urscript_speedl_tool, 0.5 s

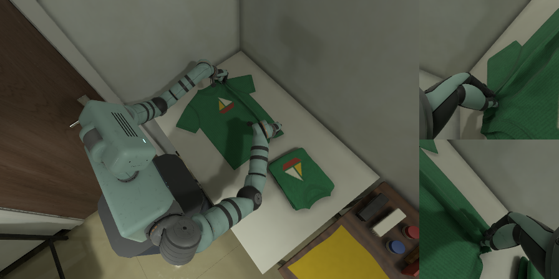R 182 1058 491, 1 100 0, 81 -1 58, 0, tips 14 33 105, 19 43 106, 3 39 104. L -52 1059 822, 0 100 1, -82 1 -58, 0, tips 13 -32 105, 18 -44 106, 3 -42 106. Base. Camera 1859, -11 91 41, 99 12 0

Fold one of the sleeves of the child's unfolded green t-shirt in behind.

speedl(in_tool([-0.006, 0.011, -0.090, -0.06, 0.00, 0.02]), a=5) # right
rq_move(253) # right
set_thumb([0.000, 0.000, 0.000]) # right
set_index([0.000, 0.000, 0.000]) # right
set_middle([0.000, 0.000, 0.000]) # right
speedl(in_tool([0.004, -0.011, -0.090, 0.07, 0.01, 0.01]), a=5) # left
rq_move(254) # left
set_thumb([0.000, 0.000, 0.000]) # left
set_index([0.000, 0.000, 0.000]) # left
set_middle([0.000, 0.000, 0.000]) # left
set_base([0.000, 0.000, 0.000])
